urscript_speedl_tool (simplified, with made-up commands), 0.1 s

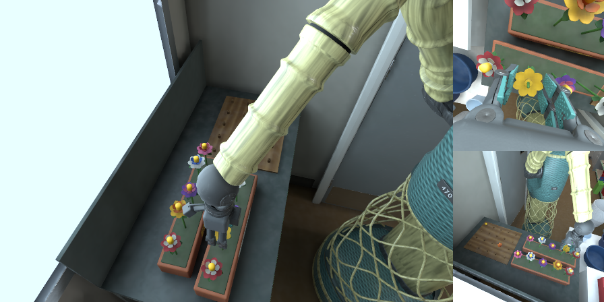R -27 701 295, -1 100 0, 27 0 96, 51. Base. Camera 912, -1 78 63, 100 2 0

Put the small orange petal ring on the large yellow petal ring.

speedl(in_tool([0.000, 0.000, 0.000, 0.00, 0.00, 0.00]), a=5)
rq_move(111)
set_base([0.000, 0.000, 0.00])
